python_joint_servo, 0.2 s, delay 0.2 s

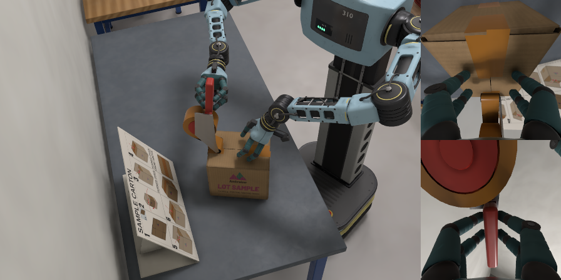R joints 34 62 -50 119 -27 -12 -3, 568 -131 1171, 81 59 0, -59 80 -6, 15, tips 17 -16 130, 19 15 131, -19 16 131, -19 -15 130. L joints 89 22 -110 94 75 -41 -67, 510 -37 981, 28 -41 -87, 83 56 0, 68, tips 18 42 132, 19 -42 131, -19 -42 131, -19 42 131. Torso joints 806. Base. Camera 1220 618 2192, -41 -49 -77, -70 71 -7
right.servo_j([0.589, 1.090, -0.878, 2.078, -0.476, -0.203, -0.045])
right.gripper.move(0.015)
right.move_thumb(0.017, -0.016, 0.130)
right.move_index(0.019, 0.015, 0.131)
right.move_middle(-0.019, 0.016, 0.131)
right.move_ring(-0.019, -0.015, 0.130)
left.servo_j([1.551, 0.393, -1.923, 1.639, 1.310, -0.722, -1.161])
left.gripper.move(0.068)
left.move_thumb(0.018, 0.042, 0.132)
left.move_index(0.019, -0.042, 0.131)
left.move_middle(-0.019, -0.042, 0.131)
left.move_ring(-0.019, 0.042, 0.131)
torso.move(0.806)
base.move(0.000, 0.000, 0.000)

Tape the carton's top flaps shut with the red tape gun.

right.servo_j([0.596, 1.091, -0.884, 2.078, -0.469, -0.201, -0.044])
right.gripper.move(0.000)
right.move_thumb(0.018, 0.008, 0.118)
right.move_index(0.021, -0.022, 0.106)
right.move_middle(-0.017, -0.020, 0.109)
right.move_ring(-0.017, 0.021, 0.105)
left.servo_j([1.587, 0.404, -1.912, 1.667, 1.338, -0.745, -1.162])
left.gripper.move(0.076)
left.move_thumb(0.019, 0.044, 0.131)
left.move_index(0.019, -0.048, 0.131)
torso.move(0.805)
